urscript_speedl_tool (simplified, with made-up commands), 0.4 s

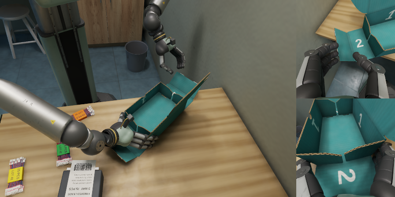R 25 686 401, 63 53 56, 67 -2 -74, 126, tips 0 -90 134, 23 79 143, 0 78 144, -23 78 143. L 184 618 698, 54 65 -54, -81 22 -55, 36, tips 0 27 145, 23 -26 146, 0 -26 147, -23 -26 147. Base. Camera 1515, 7 77 63, 100 -9 0

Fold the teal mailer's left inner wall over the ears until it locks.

right: speedl(in_tool([0.000, 0.000, 0.000, 0.00, 0.00, 0.00]), a=5)
right: rq_move(1)
right: set_thumb([0.000, 0.000, 0.000])
right: set_index([0.000, 0.000, 0.000])
right: set_middle([0.000, 0.000, 0.000])
right: set_ring([0.000, 0.000, 0.000])
left: speedl(in_tool([-0.103, -0.016, -0.003, 0.02, -0.01, -0.67]), a=5)
left: rq_move(183)
left: set_thumb([0.000, 0.000, 0.000])
left: set_index([0.000, 0.000, 0.000])
left: set_middle([0.000, 0.000, 0.000])
left: set_ring([0.000, 0.000, 0.000])
set_base([0.000, 0.000, 0.000])
